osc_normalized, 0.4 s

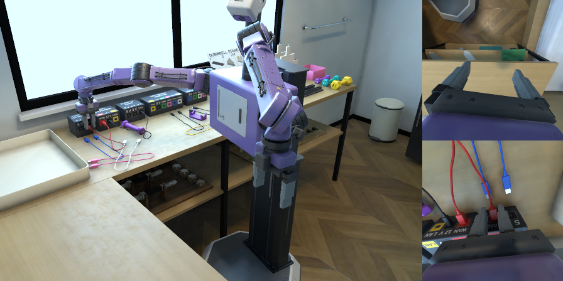R 520 -648 60, 1 -5 -100, 99 16 0, 25. L 329 486 278, 0 0 -100, 0 100 0, 94. Base. Camera 847 1066 801, -46 -77 -45, -86 51 0

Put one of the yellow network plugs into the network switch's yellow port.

[-0.344, 0.126, 0.150, 0.000, -0.002, -0.159, 0.37, 0.000, 0.000, 0.000, 0.000, 0.000, 0.000, -1.00, 0.000, 0.000, 0.000]
